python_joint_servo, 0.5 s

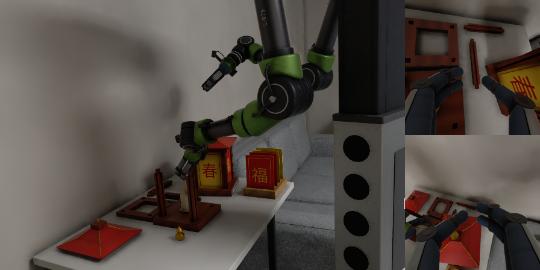R joints 0 14 105 64 -106 53, 600 -47 1216, 54 54 -64, 71 -71 0, 13, tips 0 -16 145, 12 14 146, -12 14 146. L joints 8 -17 94 65 -52 53, 478 178 933, 61 -4 -79, 21 -96 21, 30, tips 0 24 145, 12 -23 147, -12 -23 146. Torso joints 841. Base. Camera -499 873 1299, 77 -61 -19, -63 -77 -8
right.servo_j([-0.005, 0.247, 1.827, 1.125, -1.842, 0.925])
right.gripper.move(0.013)
right.move_thumb(0.000, -0.016, 0.145)
right.move_index(0.012, 0.014, 0.146)
right.move_middle(-0.012, 0.014, 0.146)
left.servo_j([0.134, -0.303, 1.633, 1.133, -0.916, 0.929])
left.gripper.move(0.030)
left.move_thumb(0.000, 0.024, 0.145)
left.move_index(0.012, -0.023, 0.147)
left.move_middle(-0.012, -0.023, 0.146)
torso.move(0.841)
base.move(0.000, 0.000, 0.000)

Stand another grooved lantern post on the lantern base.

right.servo_j([-0.001, 0.237, 1.846, 1.129, -1.846, 0.929])
right.move_index(0.012, 0.015, 0.147)
right.move_middle(-0.012, 0.015, 0.147)
left.servo_j([0.131, -0.314, 1.645, 1.133, -0.912, 0.928])
left.move_index(0.012, -0.023, 0.146)
base.move(0.077, 0.051, 0.002)
